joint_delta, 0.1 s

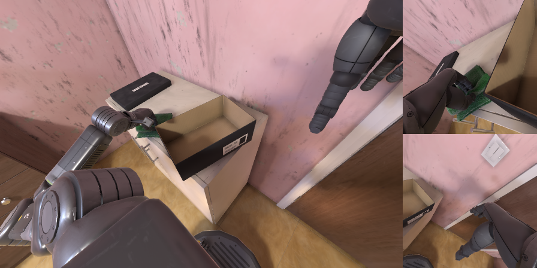R joints 141 10 -79 104 -83 100 -86, 365 52 344, 0 0 -100, 100 0 0, 96, tips 15 -12 123, 21 106 124, 4 106 125, -13 107 122, -28 104 102. L joints -43 38 65 135 45 -70 30, 269 548 40, 14 10 -99, -81 -57 -17, 3, tips 17 -41 123, 21 -61 126, 4 -59 126, -13 -53 122, -28 -55 109. Torso joints 185. Camera 130 60 483, 42 50 -76, 68 -72 -11

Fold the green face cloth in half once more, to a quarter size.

L497495507506505497498509t498508502i499501499m500499500r500493500l500494500
